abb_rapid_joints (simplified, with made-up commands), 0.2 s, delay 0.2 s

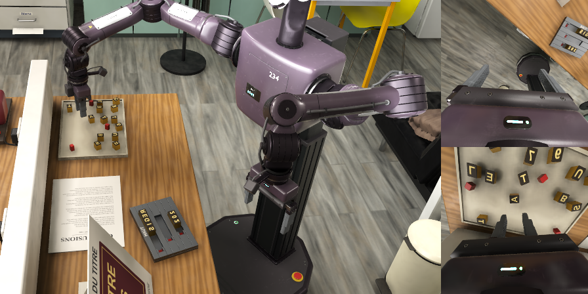R joints 110 74 -126 75 -75 10 101, 447 -550 887, 0 1 -100, 19 98 1, 33. L joints 157 45 -147 101 -82 40 127, 457 331 1127, 0 0 -100, 0 -100 0, 110. Torso joints 716. Base. Camera 1175 827 2029, -56 -52 -64, -74 67 10
T_ROB_R: MoveAbsJ [110.1,73.7,-125.9,74.6,-75.3,10.3,101.4], v10, fine, tool0;
T_ROB_R: g_MoveTo 33.2;
T_ROB_L: MoveAbsJ [156.5,45.0,-146.7,101.3,-82.1,39.7,126.5], v10, fine, tool0;
T_ROB_L: g_MoveTo 110.0;
Set_torso [715.6];
Set_base [0.0,0.0,0.0];

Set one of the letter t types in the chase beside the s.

T_ROB_R: MoveAbsJ [104.5,68.8,-127.7,53.1,-73.3,18.5,98.9], v500, fine, tool0;
T_ROB_L: MoveAbsJ [156.6,45.0,-146.7,101.2,-82.2,39.8,126.4], v10, fine, tool0;
Set_base [0.0,0.2,0.0];
